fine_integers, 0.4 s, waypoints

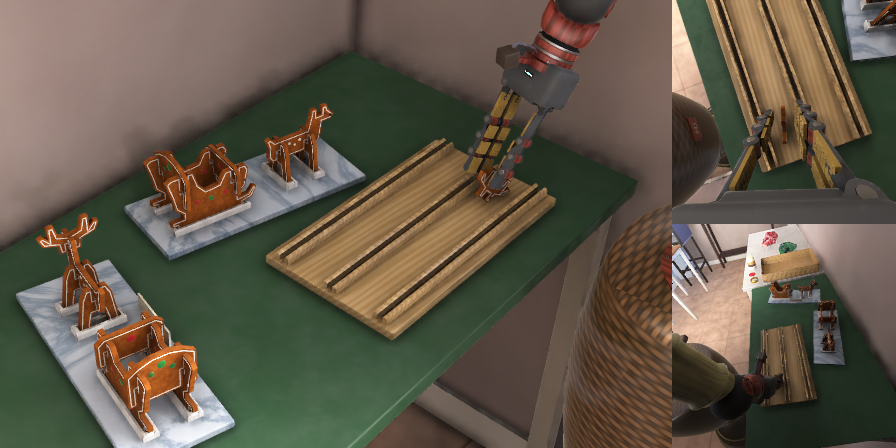R 419 -61 76, 15 41 -90, 94 -33 1, 32. Camera -186 1104 997, 47 -62 -63, -78 -63 4
41856,-6122,7607,-23127,-16468,-5383,3181

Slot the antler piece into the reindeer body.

41838,-6134,7573,-23126,-16464,-5373,783
